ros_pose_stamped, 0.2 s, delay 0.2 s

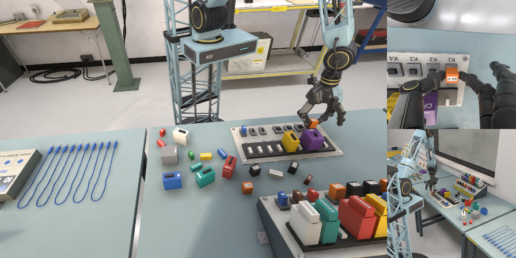R 621 196 47, 3 7 -100, 35 93 8, 25, tips 0 -24 175, 30 95 176, 0 24 178, -30 95 176. Camera 964 -509 585, -67 30 -68, 44 90 -3
pose: {position: {x: 0.6207, y: 0.1960, z: 0.0473}, orientation: {x: 0.180, y: 0.983, z: 0.039, w: 0.009}}
gripper: {position: 0.0251}
thumb: {thumb_x: 0.0000, thumb_y: -0.0244, thumb_z: 0.1746}
index: {index_x: 0.0303, index_y: 0.0949, index_z: 0.1756}
middle: {middle_x: 0.0000, middle_y: 0.0240, middle_z: 0.1781}
ring: {ring_x: -0.0303, ring_y: 0.0949, ring_z: 0.1756}

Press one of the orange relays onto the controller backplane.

pose: {position: {x: 0.6266, y: 0.1892, z: 0.0810}, orientation: {x: 0.166, y: 0.985, z: 0.039, w: 0.009}}
gripper: {position: 0.0399}
thumb: {thumb_x: 0.0000, thumb_y: -0.0331, thumb_z: 0.1752}
index: {index_x: 0.0303, index_y: 0.1138, index_z: 0.1657}
middle: {middle_x: 0.0000, middle_y: 0.0307, middle_z: 0.1773}
ring: {ring_x: -0.0303, ring_y: 0.1138, ring_z: 0.1657}
